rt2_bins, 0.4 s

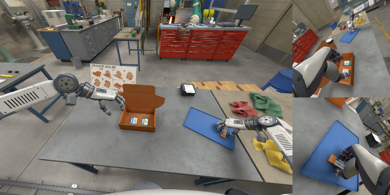R 418 -553 820, 0 0 -100, 65 76 0, 40, tips 15 19 124, 21 74 125, 4 74 125, -13 74 122, -28 76 109. L 436 136 1071, -12 -19 -97, -34 93 -14, 50, tips 15 -14 124, 21 -80 126, 4 -79 125, -12 -80 121, -28 -82 110. Base. Head -2 45. Camera 131 -4 1459, 71 -3 -70, -4 -100 0

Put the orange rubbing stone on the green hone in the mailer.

0 128 128 128 128 128 128 177 128 130 128 128 124 128 128 124 128 128 122 128 128 124 128 128 128 128 128 128 128 122 128 128 128 128 128 128 128 128 128 128 128 128 128 128 128 128 128 128 128 128
